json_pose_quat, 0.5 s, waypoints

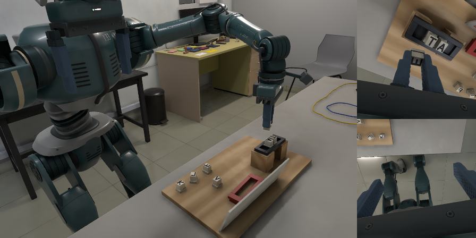R 381 -169 1154, 0 0 -100, 0 -100 0, 110. L 558 239 927, 1 -1 -100, 8 -100 1, 17. Base. Camera 754 -432 1266, -56 71 -43, 81 59 -7
{"right": {"position": [0.381, -0.169, 1.154], "rotation": [0.000, -1.000, 0.000, 0.000], "gripper": 0.110}, "left": {"position": [0.558, 0.239, 0.927], "rotation": [0.004, 0.999, 0.038, 0.004], "gripper": 0.017}, "base": [0.000, 0.000, 0.000]}

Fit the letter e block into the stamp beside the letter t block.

{"left": {"position": [0.577, 0.240, 0.929], "rotation": [0.005, 0.885, 0.466, 0.000], "gripper": 0.000}}
